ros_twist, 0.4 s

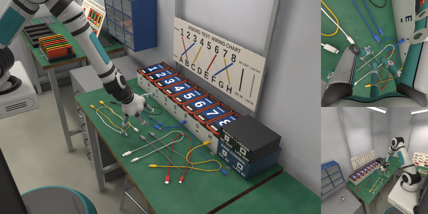R 556 -232 97, 50 2 -86, 24 -96 11, 29, tips 0 -23 147, 113 -37 129, 13 18 147, -13 19 147, -113 -36 129. Base. Camera 89 -1151 861, 42 71 -57, 86 -52 -1

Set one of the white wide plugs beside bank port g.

twist: {linear: {x: -0.053, y: -0.032, z: -0.003}, angular: {x: -0.58, y: 0.16, z: 1.11}}
gripper: {position: 0.031}
thumb: {thumb_x: 0.000, thumb_y: -0.002, thumb_z: 0.000}
index: {index_x: 0.000, index_y: 0.000, index_z: 0.000}
middle: {middle_x: 0.003, middle_y: 0.002, middle_z: 0.000}
ring: {ring_x: 0.000, ring_y: 0.000, ring_z: 0.000}
little: {little_x: 0.000, little_y: 0.000, little_z: 0.000}
cmd_vel: {linear: {x: 0.000, y: 0.000}, angular: {z: 0.000}}
